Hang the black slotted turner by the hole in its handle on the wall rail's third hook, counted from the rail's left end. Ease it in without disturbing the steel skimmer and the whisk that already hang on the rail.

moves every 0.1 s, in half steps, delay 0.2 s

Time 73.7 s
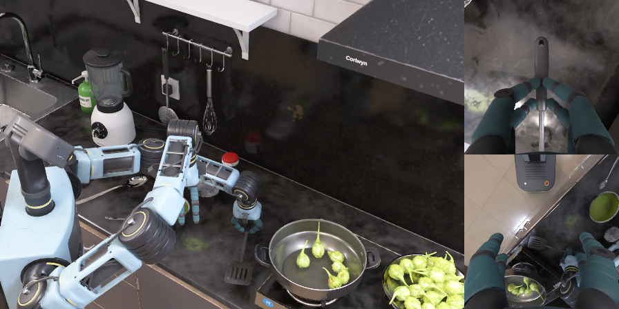C537 R471759546500600500484500599112t519434631i519566631m481566631r481434631e456717472 L514823593505596529599500484002t519509632i519490632m481485632r481515632e441767607

L457438556504508488500
L446426573506510485500
L441416582509512483500
L438412588511512483500
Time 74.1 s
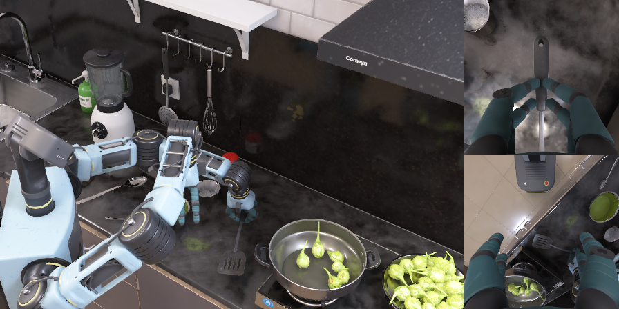C537 R471759546500600500484500599112t519434631i519566631m481566631r481434631e456717472 L509814601512594531598494479003t519509632i519490631m481485632r481515632e433764619

L436412589515512484500
L435412591517512482500
L437412592519510483500
L437414592521510485500
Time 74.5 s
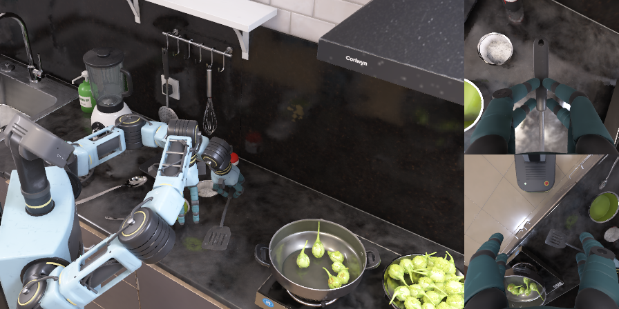C537 R471759546500600500484500599112t519434631i519566631m481566631r481434631e456717472 L499800616524590536595486472003t519509632i519490631m481485632r481515632e419759632

L437416594524510488500
L437416594526510490500
L437418594526510490500
L437420594526508492500
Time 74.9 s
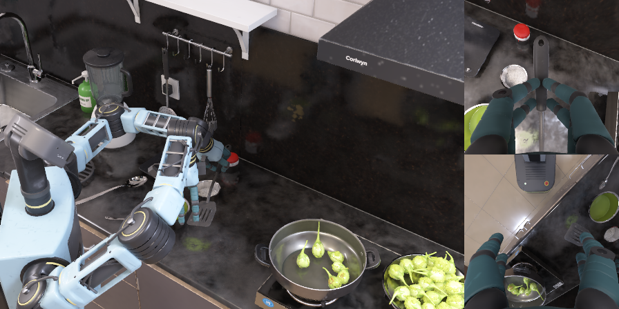C537 R471759546500600500484500599112t519434631i519566631m481566631r481434631e456717472 L489786632534583545591482464003t519509632i519490631m481485632r481515632e403756640

L437420594525508496500
L435420595525508498500
L433422593524508502500
L433424593524510504500t500501500
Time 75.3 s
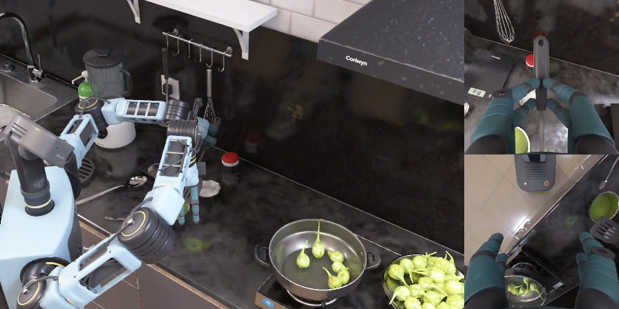C537 R471759546500600500484500599112t519434631i519566631m481566631r481434631e456717472 L480773648540574554589484457003t519509632i519490631m481485632r481515632e388754643

L431424595521510505500t500501499i500501499
L429426594517510509500t500502499i500501500
L425426594515510510500t500501499
L421430591511512510500
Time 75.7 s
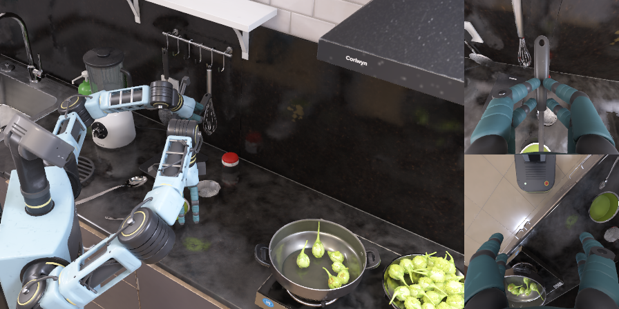C537 R471759546500600500484500599112t519434631i519566631m481566631r481434631e456717472 L469761665542568560586491450003t519510631i519490631m481485632r481515632e376753644

L417432591506512511500
L413436590502512510500
L414442586498510510500
L418450576497508508500
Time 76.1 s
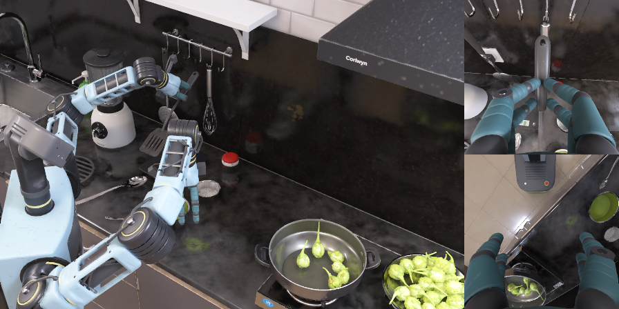C537 R471759546500600500484500599112t519434631i519566631m481566631r481434631e456717472 L456750680542569560583499444003t519510630i519491631m481485632r481515632e368752643

L430462562
L447474542497502504500
L466484527
L482490511
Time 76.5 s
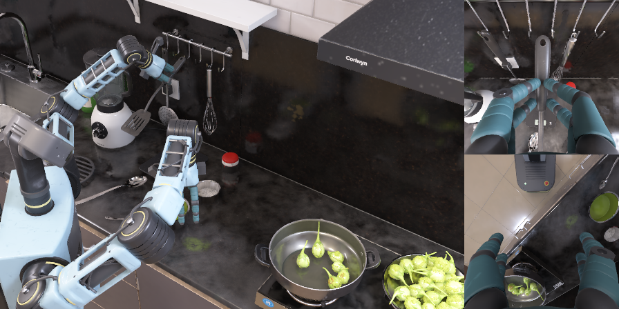C537 R471759546500600500484500599112t519434631i519566631m481566631r481434631e456717472 L445744692541571557581500441003t519510630i519491631m481485632r481515632e365752642

L491494503500500500500
hold
hold
hold
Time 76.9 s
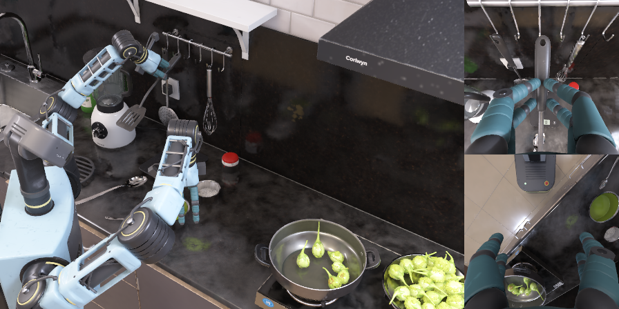C537 R471759546500600500484500599112t519434631i519566631m481566631r481434631e456718472 L443743694541572556580500441003t519510630i519491631m481485632r481515632e365752642

L501492506495498503500
L506486515489496508500
L512484524482494511500
L518486527480494513500
L519490523482496511500
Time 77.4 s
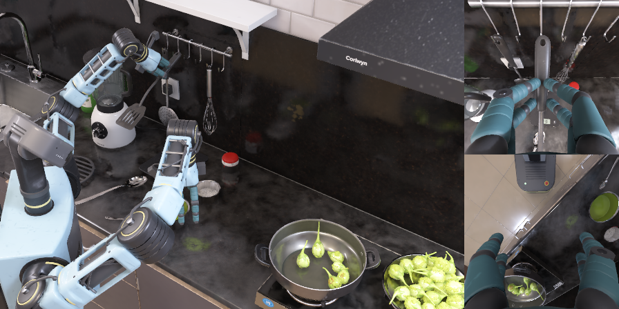C537 R471759546500600500484500599112t519434631i519566631m481566631r481434631e456717472 L443742695539575554581500442003t519510630i519491631m481485632r481515632e371751643

L514494516489498508500
hold
hold
hold
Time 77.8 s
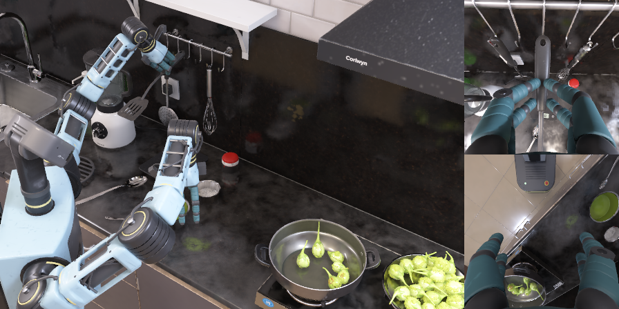C537 R471759546500600500484500599112t519434631i519566631m481566631r481434631e456717472 L446741700533582547582500443003t519510630i519491631m481485632r481515632e382749643

hold
hold
L502500500
L504500503
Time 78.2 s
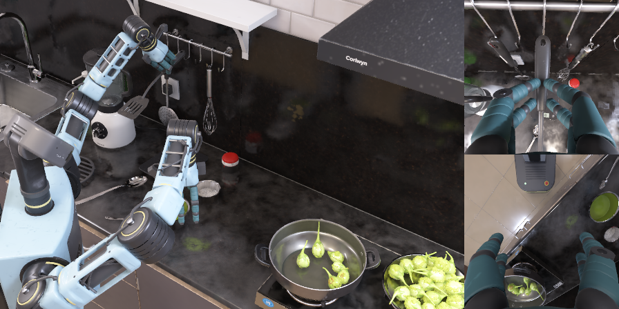C537 R471759546500600500484500599112t519434631i519566631m481566631r481434631e456717472 L446741700533582547582500443003t519510630i519491631m481485632r481515632e382749643

L503504505
L503506505
L504510503
L502510502
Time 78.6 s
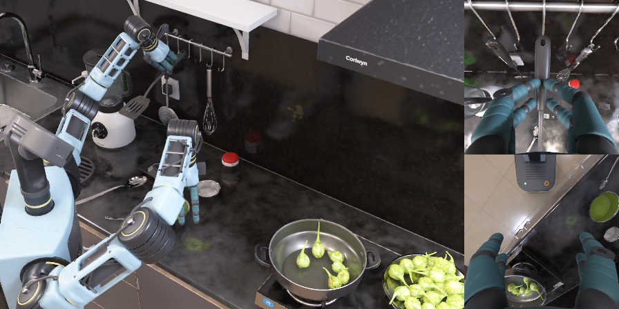C537 R471759546500600500484500599112t519434631i519566631m481566631r481434631e456717472 L447742701533582547582500443003t519510630i519491631m481485632r481515632e383749643

L500512500
L500512500
L500512500
L500514500
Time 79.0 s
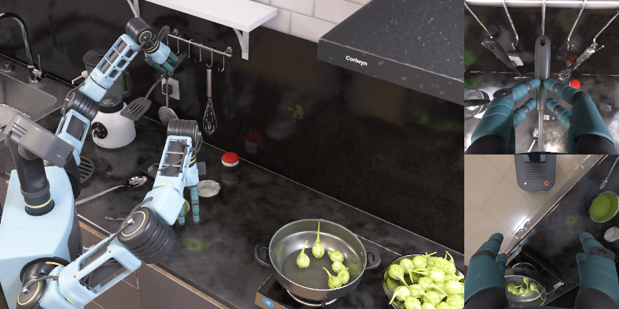C537 R471759546500600500484500599112t519434631i519566631m481566631r481434631e456717472 L447744702533582548582500443003t519510630i519491631m481485632r481515632e382749644

L500514500502500498500
L500514500505500495500
L500516500509500491500
L500518500514500490500
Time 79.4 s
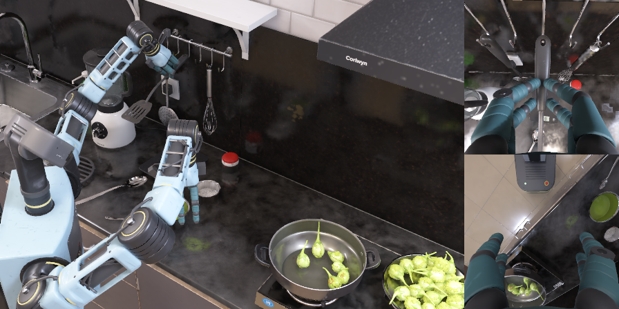C537 R471759546500600500484500599112t519434631i519566631m481566631r481434631e456717472 L448746702533581549582500443003t519510630i519491631m481485632r481515632e379750644

L500522502520500487500
L502524502525500484500
L501526504527500480500e427514489
L503528505530500478500
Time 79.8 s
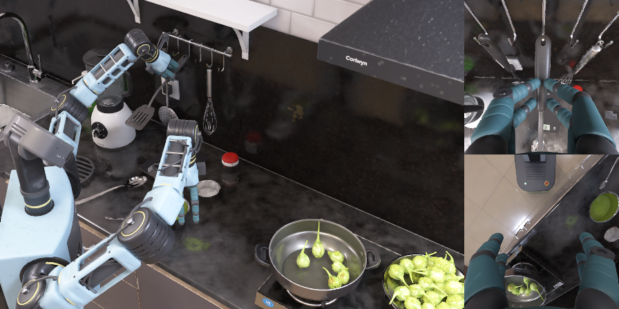C537 R471759546500600500484500599112t519434631i519566631m481566631r481434631e456718472 L448750703538573557583500444003t519511630i519491631m481485632r481515632e370752643

L505530507530502478500t500498501
L507530509530502478500t500497502i500499500
L507528509530502478500t500496502
L508526511530500478500t500496501i500500499
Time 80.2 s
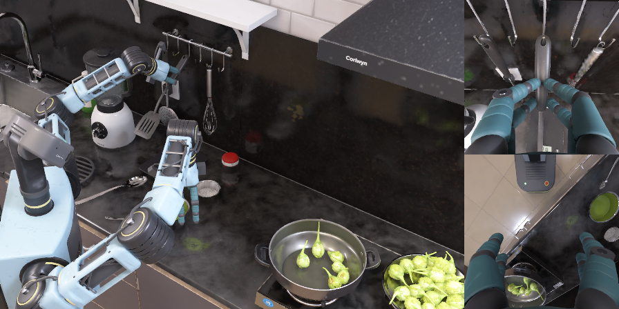C537 R471759546500600500484500599112t519434631i519566631m481566631r481434631e456718472 L450755705546557568583500444003t519510631i519490631m481485632r481515632e359753640

L508526513530500478500
L510524512530500478500t500499498
L508522511527502480500t500502498
L507516505523502483500t500503499i500500501
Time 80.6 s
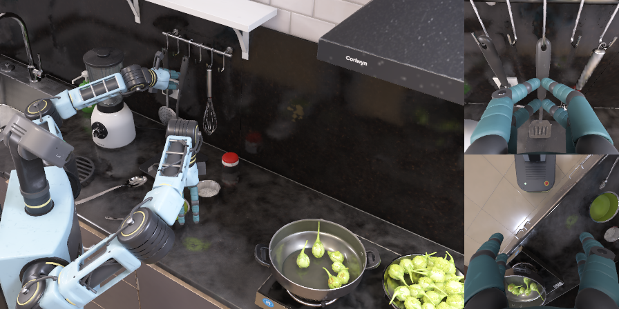C537 R471759546500600500484500599112t519434631i519566631m481566631r481434631e456718472 L451759708552538576583499444000t519506632i519490630m481493629r481507629e353754638

L504510503516502490500
hold
hold
hold
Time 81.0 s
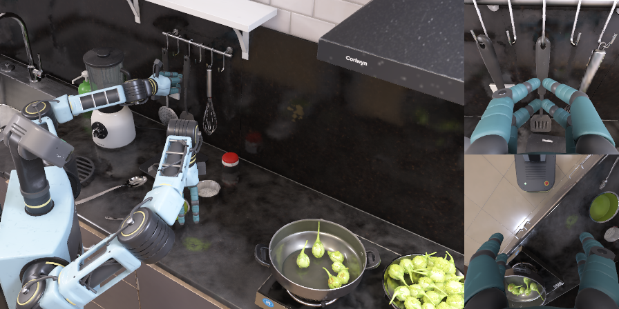C537 R471759546500600500484500599112t519434631i519566631m481566631r481434631e456718472 L453761709555526579582499443002t519509631i519490631m481493629r481507629e351755637

hold
hold
hold
hold
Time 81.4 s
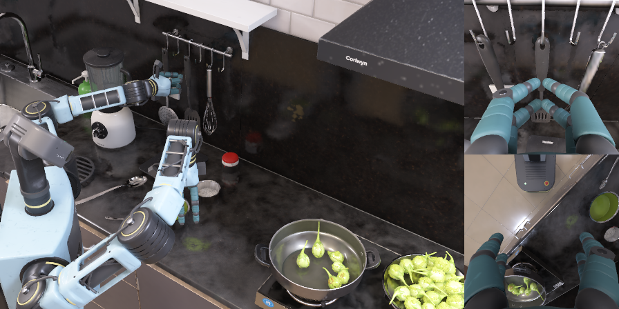C537 R471759546500600500484500599112t519434631i519566631m481566631r481434631e456718472 L453761709555526579582499443002t519509631i519490631m481493629r481507629e351755637

hold
L499496496
hold
hold
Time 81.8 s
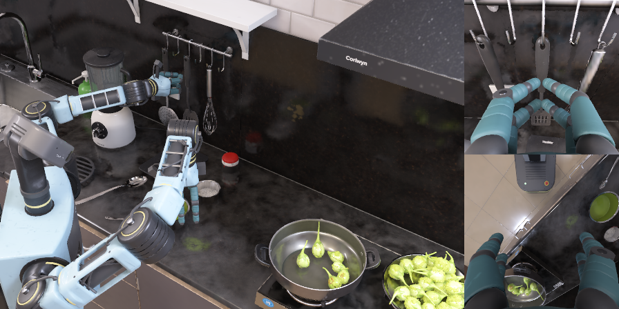C537 R471759546500600500484500599112t519434631i519566631m481566631r481434631e456718472 L453761709555526579582499443002t519509631i519490631m481493629r481507629e351755637

hold
hold
hold
hold
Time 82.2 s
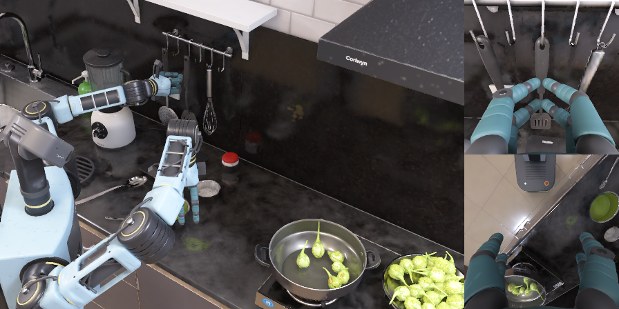C537 R471759546500600500484500599112t519434631i519566631m481566631r481434631e456718472 L453761709555526579582499443002t519509631i519490631m481493629r481507629e351755637

hold
hold
hold
hold
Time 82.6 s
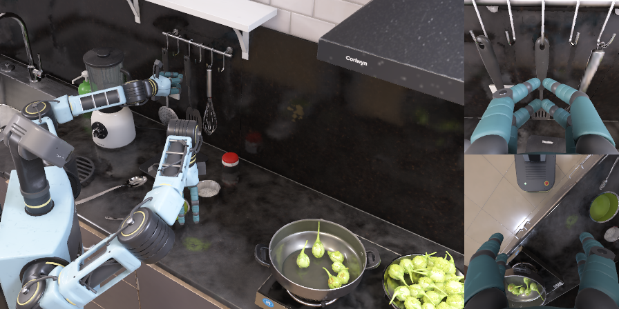C537 R471759546500600500484500599112t519434631i519566631m481566631r481434631e456718472 L453761709555526579582499443002t519509631i519490631m481493629r481507629e351755637

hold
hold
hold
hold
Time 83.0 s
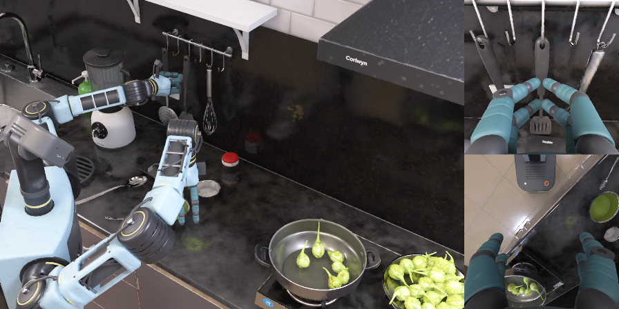C537 R471759546500600500484500599112t519434631i519566631m481566631r481434631e456718472 L453761709555526579582499443002t519509631i519490631m481493629r481507629e351755637

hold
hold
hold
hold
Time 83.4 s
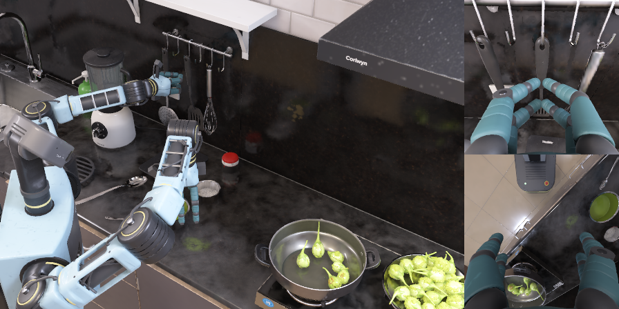C537 R471759546500600500484500599112t519434631i519566631m481566631r481434631e456718472 L453761709555526579582499443002t519509631i519490631m481493629r481507629e351755637

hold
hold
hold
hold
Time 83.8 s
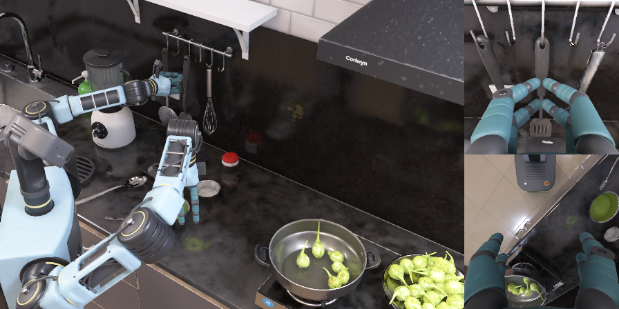C537 R471759546500600500484500599112t519434631i519566631m481566631r481434631e456718472 L453761709555526579582499443002t519509631i519490631m481493629r481507629e351755637

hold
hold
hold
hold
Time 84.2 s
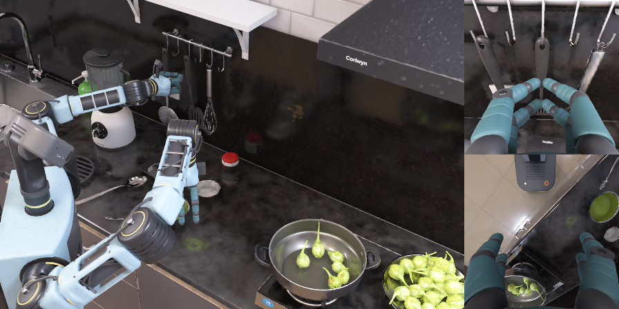C537 R471759546500600500484500599112t519434631i519566631m481566631r481434631e456718472 L453761709555526579582499443002t519509631i519490631m481493629r481507629e351755637

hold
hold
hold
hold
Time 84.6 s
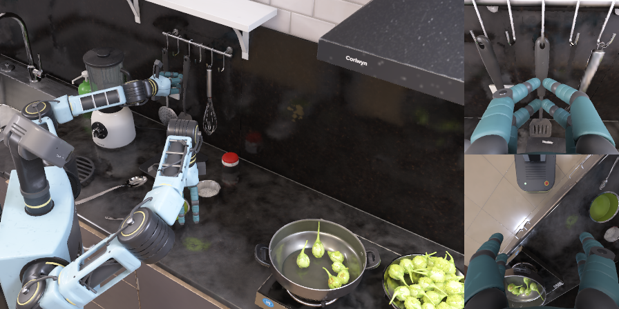C537 R471759546500600500484500599112t519434631i519566631m481566631r481434631e456718472 L453761709555526579582499443002t519509631i519490631m481493629r481507629e351755637

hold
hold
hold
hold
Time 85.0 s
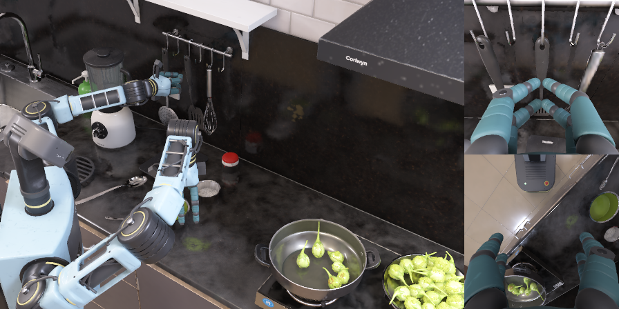C537 R471759546500600500484500599112t519434631i519566631m481566631r481434631e456718472 L453761709555526579582499443002t519509631i519490631m481493629r481507629e351755637

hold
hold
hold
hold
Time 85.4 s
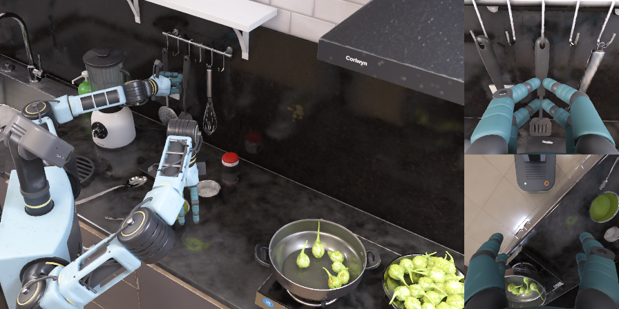C537 R471759546500600500484500599112t519434631i519566631m481566631r481434631e456718472 L453761709555526579582499443002t519509631i519490631m481493629r481507629e351755637

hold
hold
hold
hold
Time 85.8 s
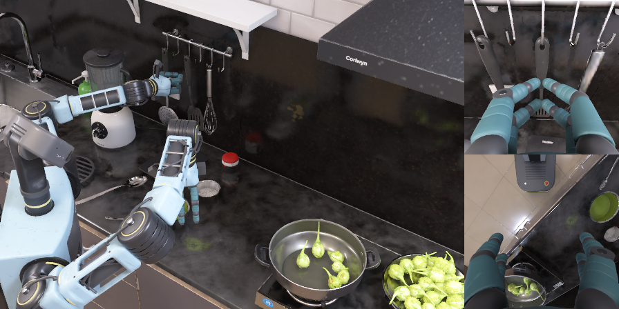C537 R471759546500600500484500599112t519434631i519566631m481566631r481434631e456718472 L453761709555526579582499443002t519509631i519490631m481493629r481507629e351755637

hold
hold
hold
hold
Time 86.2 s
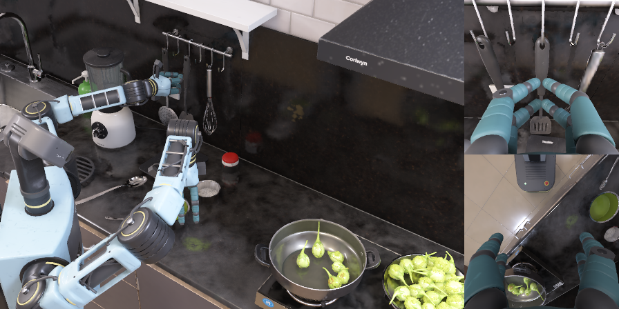C537 R471759546500600500484500599112t519434631i519566631m481566631r481434631e456718472 L453761709555526579582499443002t519509631i519490631m481493629r481507629e351755637

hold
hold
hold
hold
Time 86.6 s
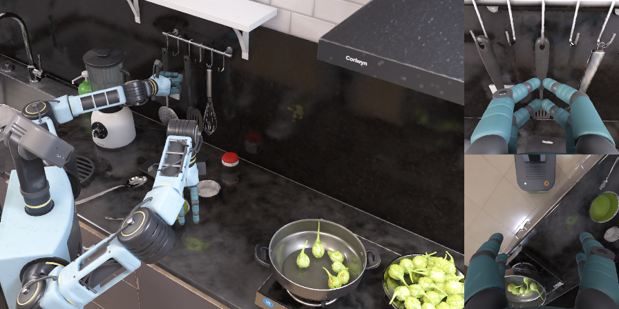C537 R471759546500600500484500599112t519434631i519566631m481566631r481434631e456718472 L453761709555526579582499443002t519509631i519490631m481493629r481507629e351755637

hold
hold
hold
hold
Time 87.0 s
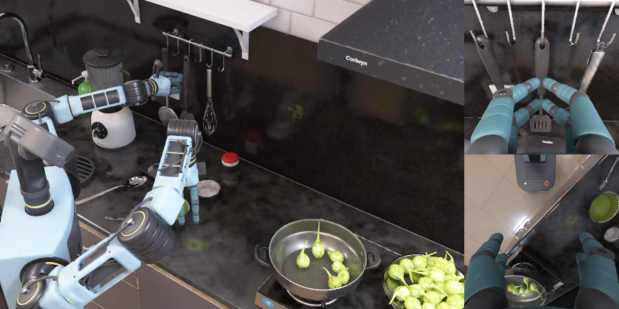C537 R471759546500600500484500599112t519434631i519566631m481566631r481434631e456718472 L453761709555526579582499443002t519509631i519490631m481493629r481507629e351755637

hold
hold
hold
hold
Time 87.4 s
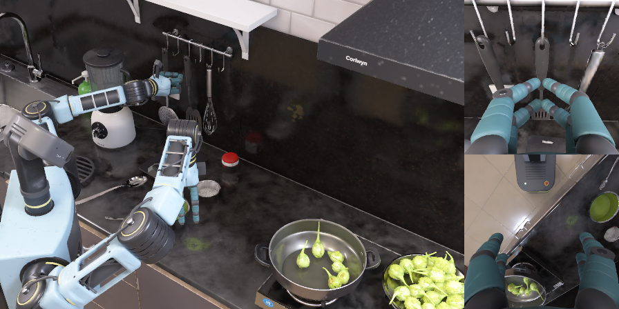C537 R471759546500600500484500599112t519434631i519566631m481566631r481434631e456718472 L453761709555526579582499443002t519509631i519490631m481493629r481507629e351755637

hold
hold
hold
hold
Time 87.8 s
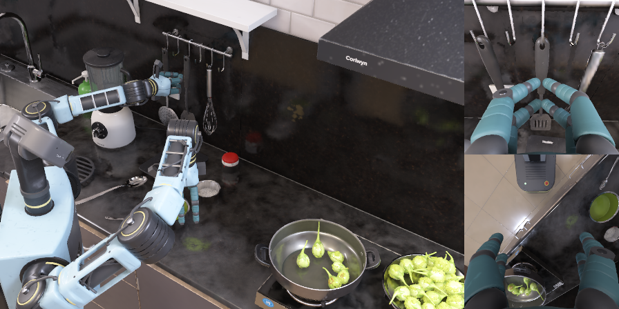C537 R471759546500600500484500599112t519434631i519566631m481566631r481434631e456718472 L453761709555526579582499443002t519509631i519490631m481493629r481507629e351755637

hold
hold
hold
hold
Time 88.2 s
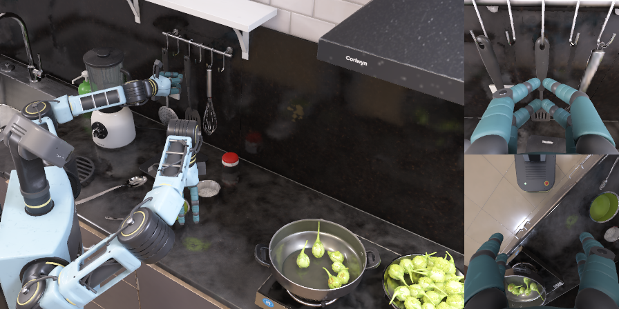C537 R471759546500600500484500599112t519434631i519566631m481566631r481434631e456718472 L453761709555526579582499443002t519509631i519490631m481493629r481507629e351755637

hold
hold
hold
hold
